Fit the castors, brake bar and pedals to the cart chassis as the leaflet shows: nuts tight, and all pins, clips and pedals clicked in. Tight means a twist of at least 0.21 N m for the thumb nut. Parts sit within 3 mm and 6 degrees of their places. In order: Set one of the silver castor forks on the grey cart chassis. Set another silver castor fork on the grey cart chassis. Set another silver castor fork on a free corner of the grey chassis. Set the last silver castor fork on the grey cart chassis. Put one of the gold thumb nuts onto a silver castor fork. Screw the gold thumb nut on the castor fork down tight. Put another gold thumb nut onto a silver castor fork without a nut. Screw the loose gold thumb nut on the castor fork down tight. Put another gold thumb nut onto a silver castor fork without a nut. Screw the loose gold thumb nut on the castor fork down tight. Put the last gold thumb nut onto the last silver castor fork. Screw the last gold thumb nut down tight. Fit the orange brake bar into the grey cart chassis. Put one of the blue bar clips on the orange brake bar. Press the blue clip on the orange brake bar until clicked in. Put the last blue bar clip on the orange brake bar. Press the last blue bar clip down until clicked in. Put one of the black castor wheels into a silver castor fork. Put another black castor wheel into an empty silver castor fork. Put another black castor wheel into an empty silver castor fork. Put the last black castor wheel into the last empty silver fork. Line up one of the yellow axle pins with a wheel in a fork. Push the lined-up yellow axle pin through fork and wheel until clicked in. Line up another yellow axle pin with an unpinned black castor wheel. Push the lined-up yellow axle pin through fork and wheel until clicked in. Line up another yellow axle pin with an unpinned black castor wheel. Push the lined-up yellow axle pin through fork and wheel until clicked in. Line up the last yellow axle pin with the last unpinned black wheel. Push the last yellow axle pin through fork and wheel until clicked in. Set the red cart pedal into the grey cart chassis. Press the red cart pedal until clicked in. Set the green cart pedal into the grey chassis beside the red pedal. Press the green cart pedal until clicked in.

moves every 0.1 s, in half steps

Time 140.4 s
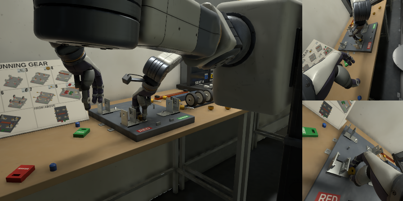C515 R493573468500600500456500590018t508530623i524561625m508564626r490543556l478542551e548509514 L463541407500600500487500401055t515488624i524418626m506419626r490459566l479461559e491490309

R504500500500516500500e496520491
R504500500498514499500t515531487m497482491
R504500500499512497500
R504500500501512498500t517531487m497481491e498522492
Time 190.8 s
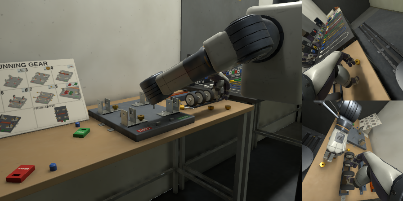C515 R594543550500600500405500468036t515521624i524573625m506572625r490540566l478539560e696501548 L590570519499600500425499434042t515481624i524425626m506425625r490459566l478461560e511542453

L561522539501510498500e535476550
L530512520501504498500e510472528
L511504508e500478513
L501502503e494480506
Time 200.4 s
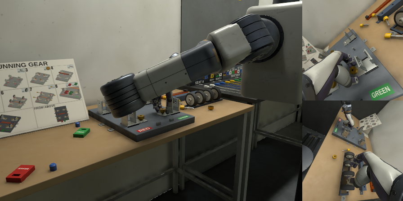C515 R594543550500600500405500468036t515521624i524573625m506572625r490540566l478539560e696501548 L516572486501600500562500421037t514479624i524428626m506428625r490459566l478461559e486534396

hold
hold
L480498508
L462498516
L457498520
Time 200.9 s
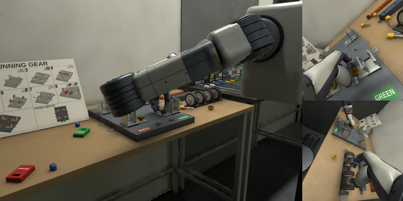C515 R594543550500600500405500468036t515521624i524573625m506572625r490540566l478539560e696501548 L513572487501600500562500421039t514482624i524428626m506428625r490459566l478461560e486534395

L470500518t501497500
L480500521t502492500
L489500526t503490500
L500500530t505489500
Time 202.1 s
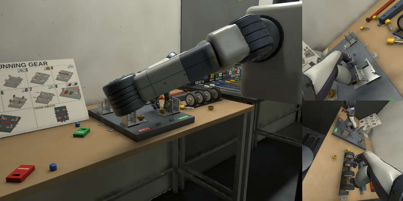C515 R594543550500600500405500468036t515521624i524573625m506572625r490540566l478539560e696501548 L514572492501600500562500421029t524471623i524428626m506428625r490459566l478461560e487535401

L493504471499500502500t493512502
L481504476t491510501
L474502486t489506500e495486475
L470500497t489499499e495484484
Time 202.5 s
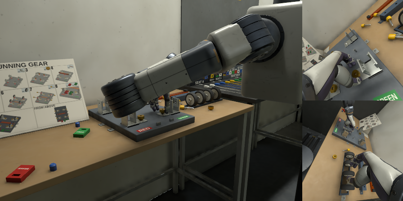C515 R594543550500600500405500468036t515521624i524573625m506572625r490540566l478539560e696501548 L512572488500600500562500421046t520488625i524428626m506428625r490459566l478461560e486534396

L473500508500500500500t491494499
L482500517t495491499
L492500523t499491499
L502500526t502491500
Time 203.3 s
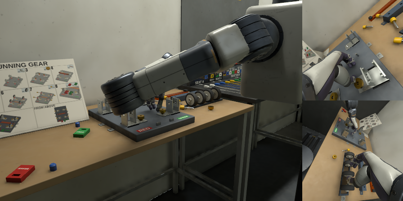C515 R594543550500600500405500468036t515521624i524573625m506572625r490540566l478539560e696501548 L510572494500600500562500421028t508471622i524428626m506428625r490459566l478461560e486534401

L532502492t512505502
L526504480t509510503
L517504473t504513503
L503504470t499514502
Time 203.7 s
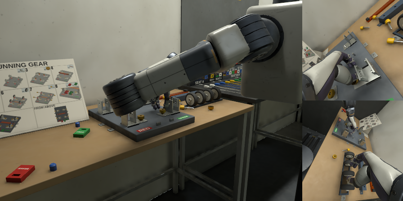C515 R594543550500600500405500468036t515521624i524573625m506572625r490540566l478539560e696501548 L514572492500600500562500421028t524471623i524428626m506428625r490459566l478461560e487535401

L493504471t495513502
L482504479t493511501
L474502486t491506500
L471502496t490501500
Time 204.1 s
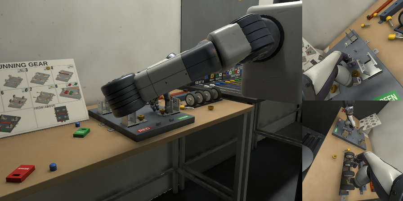C515 R594543550500600500405500468036t515521624i524573625m506572625r490540566l478539560e696501548 L512572488500600500562500421046t523488625i524428626m506428625r490459566l478461560e486534396

L472502506t489495499
L479502518t491490499
L487500525t495488499
L499500527t500488499e498498526
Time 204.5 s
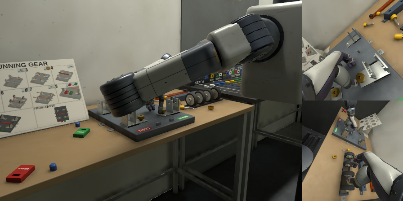C515 R594543549500600500405500468036t515521624i524573625m506572625r490540566l478539560e696501548 L508573490500600500562500421044t508486624i524428626m506428625r490459566l478461560e486534396

L512500524t504489499
L521500520t507490500
L527500512t510494500
L530500503t511500501
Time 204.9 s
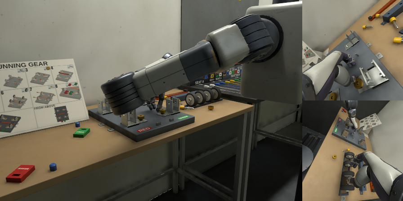C515 R594543550500600500405500468036t515521624i524573625m506572625r490540566l478539560e696501548 L510572494500600500562500421027t508470622i524428626m506428625r490459566l478461560e486534401

L532502487t511505502
L530504461t508510503
L525506441t505514503
L515506447t499518503
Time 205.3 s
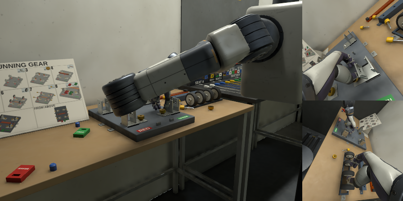C515 R594543550500600500405500468036t515521624i524573625m506572625r490540566l478539560e696501548 L515572490500600501562500421025t526467623i524428626m506428625r490459566l478461560e487535399

L503506468t493518503
Lt493506501
Lt495499500
Lt496496499
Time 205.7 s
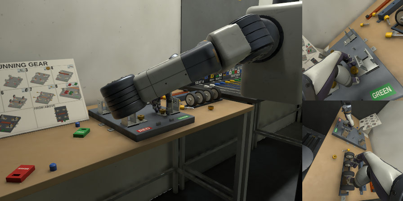C515 R594543550500600500405500468036t515521624i524573625m506572625r490540566l478539560e696501548 L515573486500600500562500421040t517482625i524428626m506428625r490459566l478461560e487535395

hold
hold
L490500510t500499500
L483500520
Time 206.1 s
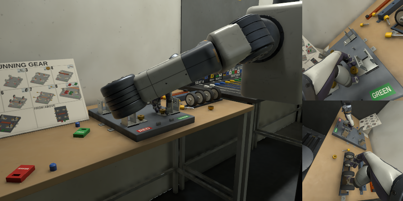C515 R594543550500600500405500468036t515521624i524573625m506572625r490540566l478539560e696501548 L515573486500600500562500421037t515479624i524428626m506428625r490459566l478461560e487535396

L475500516
L475500505
L471500503t500493499
L472500510t499490499
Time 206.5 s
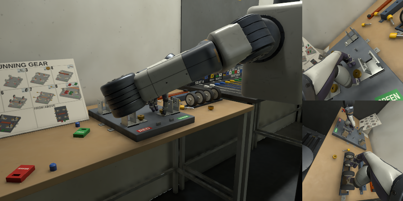C515 R594543549500600500405500468036t515521624i524573625m506572625r490540566l478539560e696501548 L511573488500600500562500421044t515487625i524428626m506428625r490459566l478461560e486534395

L478500520t500488499
L486500526t502487499e497494519
L501500528t505487499
L511500526t507490499
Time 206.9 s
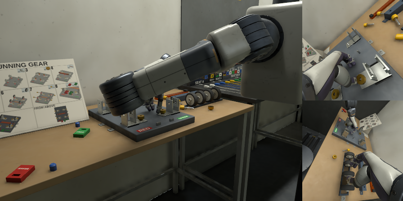C515 R594543549500600500405500468036t515521624i524573625m506572625r490540566l478539560e696501548 L508573491500600500562500421034t510477624i524428626m506428625r490459566l478461560e486533397

L523500521t508494499
L527502512t508500500
L530502500t507504501
L526502489t505508502
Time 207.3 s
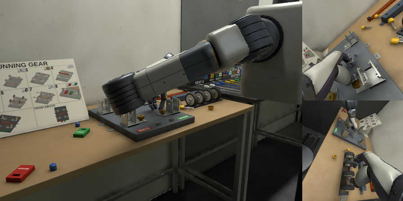C515 R594543550500600500405500468036t515521624i524573625m506572625r490540566l478539560e696501548 L512572494500600500562500421025t517467622i524428626m506428625r490459566l478461560e486535402

L521502482t503511502
L513504475t500513503
L502504471t496515503
L491504470t493514502
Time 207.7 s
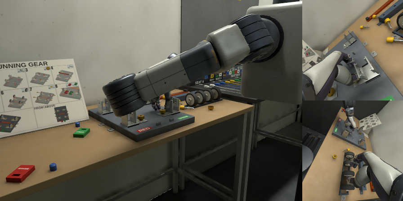C515 R594543550500600500405500468036t515521624i524573625m506572625r490540566l478539560e696501548 L515572491500600500562500421032t524475624i524428626m506428625r490459566l478461560e487535400

L481504476t490511501
L472504485t489506500
L470502497t489499499
L475500509t493495499
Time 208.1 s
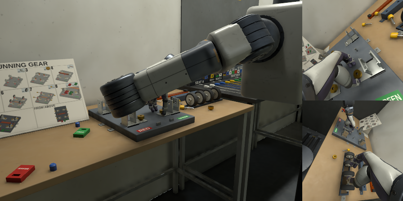C515 R594543549500600500405500468036t515521624i524573625m506572625r490540566l478539560e696501548 L511573488500600500562500421046t514488625i524428626m506428625r490459566l478461560e486534395

L483500518t496493499
L492500523t500492500
L501500523t503492500
L510500524t506491500
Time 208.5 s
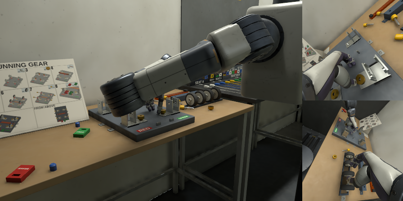C515 R594543549500600500405500468036t515521624i524573625m506572625r490540566l478539560e696501548 L508573491500600500562500421041t506484624i524428626m506428625r490459566l478461560e486534397

L521500520t509492500
L528502515t512494500e500502525
L534502504t513499501
L532502490t513505502
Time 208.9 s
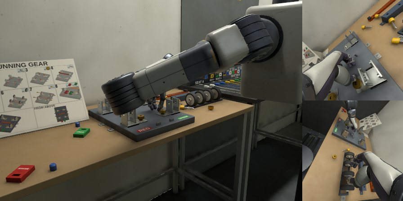C515 R594543550500600500405500468036t515521624i524573625m506572625r490540566l478539560e696501548 L511573494500600500562500421025t513468622i524428626m506428625r490459566l478461560e486534402

L525504479t509510502
L515504472t504512502
L511496474t499513502
L510488481t495512502
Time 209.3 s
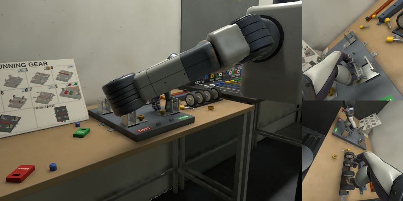C515 R594543550500600500405500468036t515521624i524573625m506572625r490540566l478539560e696501548 L515572491500600500562500421034t524476624i524428626m506428625r490459566l478461560e487535400

L506480489t493508501
L503478495500496500500t493504500
L501484494500476500500t495498500
L501494489500454500500t497496500
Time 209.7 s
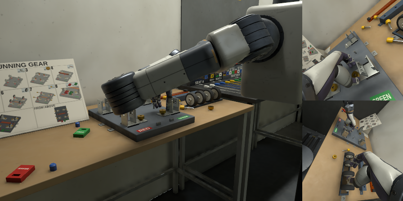C515 R594543550500600500405500468036t515521624i524573625m506572625r490540566l478539560e696501548 L516569489500600500566500425041t516483625i524428626m506428625r490459566l478461560e486534401

L500500487500440500500t499495500
L500502487500438500500e515524553
L501510489498444499500e512516550
L500518491497454501500e505500541
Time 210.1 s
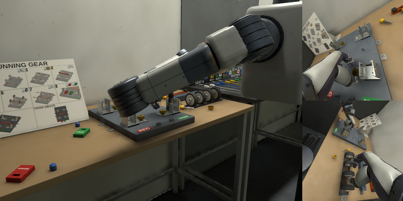C515 R594543550500600500405500468036t515521624i524573625m506572625r490540566l478539560e696501548 L516569486500600501590500456036t515479625i524428626m506428625r490459566l478461560e489539410

L501520494499472502500e499490522
L499516497e495486509
L498512499500498500500e493486501
L498510499e495486502
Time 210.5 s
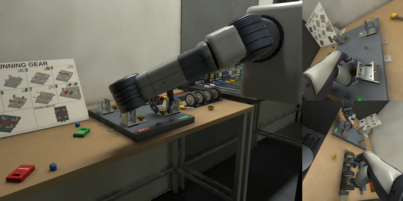C515 R594543550500600500405500468036t515521624i524573625m506572625r490540566l478539560e696501548 L516572486500600500595500468036t515479625i524428626m506428625r490459566l478461560e488537413

Le493484501
hold
Le496488503
L502500501
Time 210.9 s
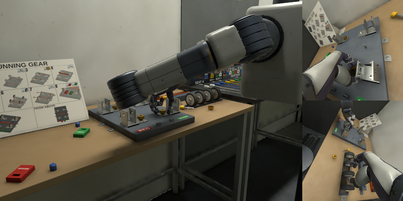C515 R594543550500600500405500468036t515521624i524573625m506572625r490540566l478539560e696501548 L516573486500600500595500468036t515479625i524428626m506428625r490459566l478461560e487534413

hold
hold
hold
Lt500494500i500506500m500505500
hold
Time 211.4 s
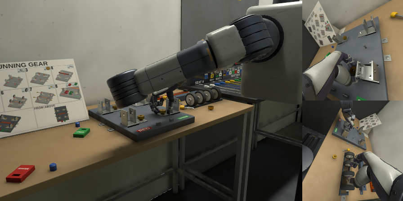C515 R594543550500600500405500468036t515521624i524573625m506572625r490540566l478539560e696501548 L516573486500600500595500467031t515476625i524431626m506430625r490459566l478461560e487534413

Lt500494500i500506500m500505500e495488502
L500502500t500494500i500506500m500505500
Lt500494500i500506500m500505500
Lt500499500i500502500m500505500
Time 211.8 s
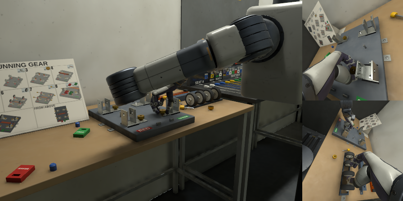C515 R594543550500600500405500468036t515521624i524573625m506572625r490540566l478539560e696501548 L516573486500600500595500467022t515472626i525436626m506435626r490459566l478461560e487532414

Lt501491497i499505498m500503498
Lt502478492i498511496m500508496r500500498l501500498
Lt504466486i497516494m500513493r500500497
Lt504465485i497518494m500515494l501500497
Lr500500497
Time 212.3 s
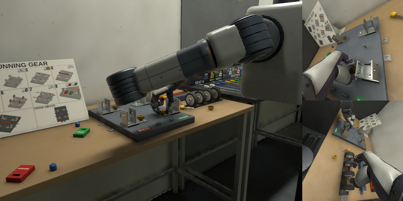C515 R594543550500600500405500468036t515521624i524573625m506572625r490540566l478539560e696501548 L516573486500600500595500467019t515470624i524437626m506436625r490460563l479461557e487532414

Lm499515494r500500497l501500497
hold
Lr500500497l500500498
Li496517493l500500498
hold
L498500499500502500500r500499498l500499498
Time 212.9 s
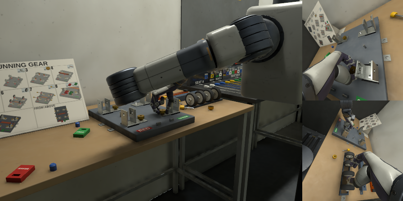C515 R594543550500600500405500468036t515521624i524573625m506572625r490540566l478539560e696501548 L516573486500600500595500467019t515470624i524437625m505437625r490460559l479461553e487532414

L498500499500512500500e491480491
L498500499500522500500
L498500499500530500500r500499499l500499499
L498500499500532500500
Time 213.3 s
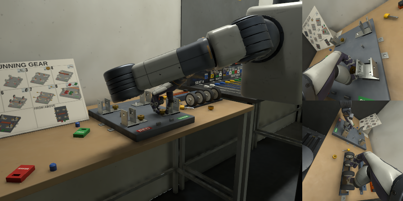C515 R594543550500600500405500468036t515521624i524573625m506572625r490540566l478539560e696501548 L516573486500600500590500456019t516470624i523436625m505437625r490459557l479460552e485529411

L498500499500532500500
L498500499500532500500t502466485i498518493r499499499l500499499
L498500499500534500500
L500500500500534500500
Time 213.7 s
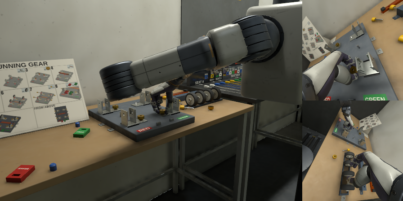C515 R594543550500600500405500468036t515521624i524573625m506572625r490540566l478539560e696501548 L516573486500600500578500438019t516470624i524437625m505437625r490458556l478458551e484527404

L500500500500534500500
L500500500501532498500
L498500499501532498500t501467486
L498498499500532500500
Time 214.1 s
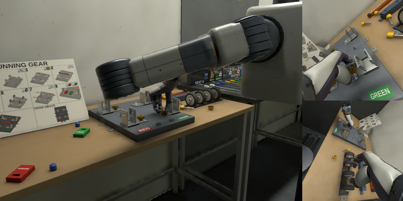C515 R594543550500600500405500468036t515521624i524573625m506572625r490540566l478539560e696501548 L516573486500600500563500422018t515470624i524437625m505437625r490458556l478458551e483524398

L500498500500532500500
L499500502500532500500
L500500500500532500500
L500498500500532500500
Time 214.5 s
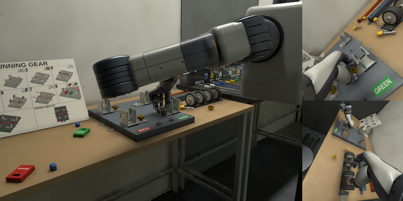C515 R594543550500600500405500468036t515521624i524573625m506572625r490540566l478539560e696501548 L516573486500600500545500411019t515470624i524437625m505437625r490458556l478458551e483522392

L500500500500532500500
L499498502501530498500
L500498500501522498500
hold
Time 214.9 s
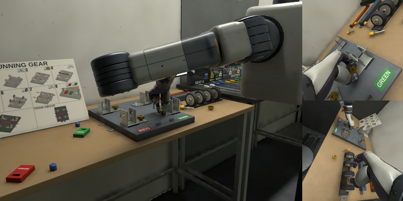C515 R594543550500600500405500468036t515521624i524573625m506572625r490540566l478539560e696501548 L516573485500600500527500404019t516470624i524437625m505437625r490458556l478458551e483520388

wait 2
Lt500482494i498509497m500507497
Lt500499500i500500501m500501500
Lt500502500i500498500m500498500
Lt500504500i500496500m500496500
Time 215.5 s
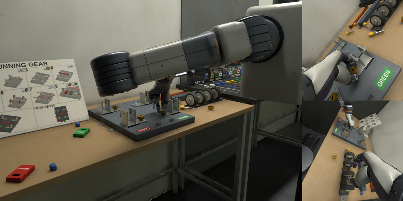C515 R594543550500600500405500468036t515521624i524573625m506572625r490540566l478539560e696501548 L516573486500600500526500403023t516473625i524434626m505435625r490458556l478458551e483520388

L500500500t499508499i500492499m500492499r500501502l500501501
Lm501491500r501503503l501503503
Lt499504500i500497500m501496500r500502506l500501504
Lt499500500r500501504l501501503
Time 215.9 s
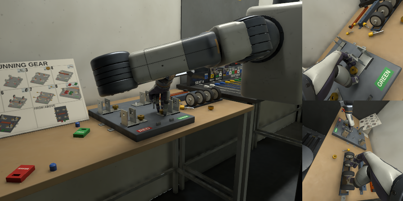C515 R594543550500600500405500468036t515521624i524573625m506572625r490540566l478539560e696501548 L516573486500600500526500403037t515479624i524428625m506427625r490460560l478460554e483520388

Lr500500503l501501506
Lr500500502
Lt500499500r500500502
Lr500500502
L500500500500494500500r500500502
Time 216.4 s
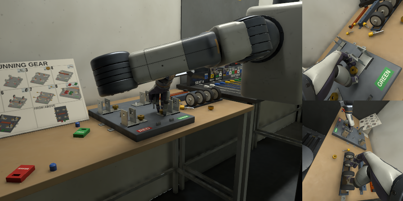C515 R594543550500600500405500468036t515521624i524573625m506572625r490540566l478539560e696501548 L516573486500600500526500403035t515478624i524429626m506428625r490460564l479461559e483520388

L500500500500482500500r500500502
L500500500500466500500
L499500502499448502500
L501500503499432502500e501526562
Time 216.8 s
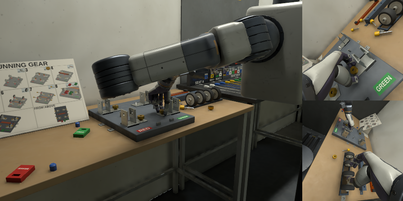C515 R594543550500600500405500468036t515521624i524573625m506572625r490540566l478539560e696501548 L516573485500600500545500411035t515478624i524429626m506428625r490460566l479461559e483522392

L501500503500420500500
L502498501500418500500
L500500500499422502500
L500500500499436502500e514526568
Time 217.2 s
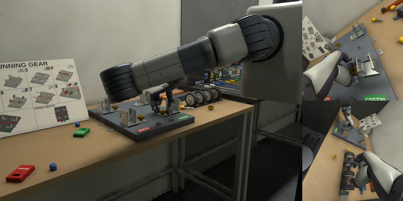C515 R594543550500600500405500468036t515521624i524573625m506572625r490540566l478539560e696501548 L516573486500600500584500446035t515478624i524429626m506428625r490460566l479461559e485529406

L500500500499456502500
L500500500500474500500
L500500500500486500500
L500502500498492499500
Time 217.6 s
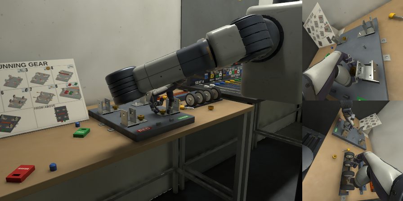C515 R594543550500600500405500468036t515521624i524573625m506572625r490540566l478539560e696501548 L516573486500600501594500466035t515478624i524429626m506428625r490460566l479461559e486532413

hold
hold
hold
Lt500496500i500506500m500504500
